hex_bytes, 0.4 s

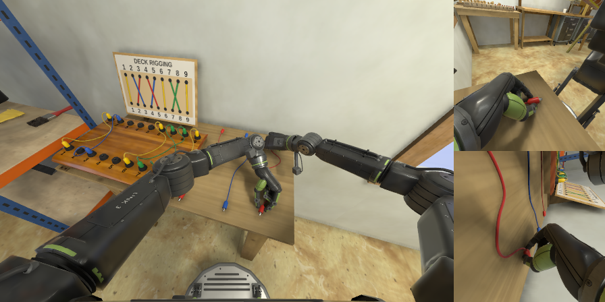R 211 512 527, 15 72 68, -98 0 22, 4, tips 15 33 123, 16 60 124, 6 44 65, -10 42 57, -22 40 52. L 123 512 226, -31 73 -61, -89 0 45, 3, tips 17 -33 123, 16 -60 124, 7 -44 65, -10 -41 58, -21 -40 52. Base. Head 0 46. Camera 525, 0 72 69, 100 0 0

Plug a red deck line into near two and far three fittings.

7CD80878A7FB83A841FFF80080E7F98027EC7FB80180D7FA8018057F380080080084A7FC79C7F57D27E2FFF8008008008008008008007F97F47FB7F57F37FB7F37F5800800800800800
